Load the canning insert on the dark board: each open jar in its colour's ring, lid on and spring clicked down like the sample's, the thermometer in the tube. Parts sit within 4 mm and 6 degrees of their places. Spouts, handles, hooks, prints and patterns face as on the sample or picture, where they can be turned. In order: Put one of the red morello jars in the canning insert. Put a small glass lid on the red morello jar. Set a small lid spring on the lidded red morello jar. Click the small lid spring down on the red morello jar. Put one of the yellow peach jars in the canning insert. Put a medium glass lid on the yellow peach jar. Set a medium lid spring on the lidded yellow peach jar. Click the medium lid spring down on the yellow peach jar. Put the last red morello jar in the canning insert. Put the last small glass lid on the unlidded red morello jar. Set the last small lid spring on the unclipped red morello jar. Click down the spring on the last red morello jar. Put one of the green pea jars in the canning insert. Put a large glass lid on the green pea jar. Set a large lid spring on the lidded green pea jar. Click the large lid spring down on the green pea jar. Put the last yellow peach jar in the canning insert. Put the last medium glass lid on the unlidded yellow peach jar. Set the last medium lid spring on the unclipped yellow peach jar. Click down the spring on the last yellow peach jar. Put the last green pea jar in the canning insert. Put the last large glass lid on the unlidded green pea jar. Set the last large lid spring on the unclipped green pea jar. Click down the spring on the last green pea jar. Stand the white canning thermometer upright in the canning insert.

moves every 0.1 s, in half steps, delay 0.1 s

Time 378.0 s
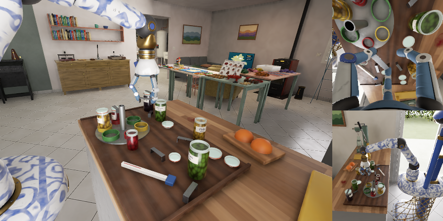C523 R480551405501600500600499506054t500463646i527516645m469520647e423473352

R418500504498534502500t500502500i502501501
R416500504500534502500i502501501m501496500e452480480
R416498504500534500500t500501500i502501501m501497500
R416500502500534500500i502501500
R418510504500534502500
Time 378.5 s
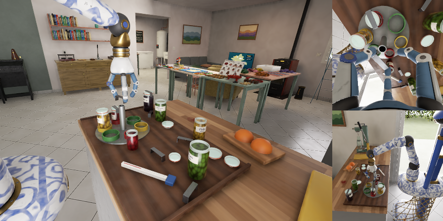C523 R457551405501600500596499474056t500462647i529517646m468519647e409466345

R422522504500532502500
R438532502500526500500m501498499
R456534500500518500500
R478522500500510502500
R494508500
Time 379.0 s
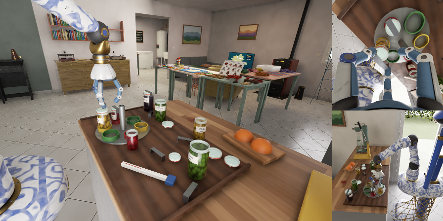C523 R440558406500600500587500451058t500462647i531518646m467519647e403464341

Rm502498499
Rm503498500
R500500500i499500500
R500508502500496500500t500503500m503497500
R500518502500492500500
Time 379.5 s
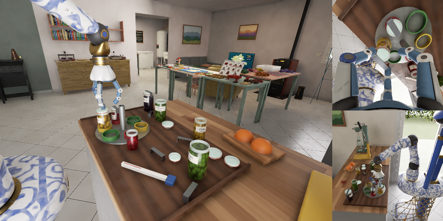C523 R440559406500600500587500451057t500462647i530518646m468519647e403464341

R500522502t500502499m502497499
R500520500i501500500m501498499
R500518498
R500518498m501498500
R500514500t500503500i499499500m503497500
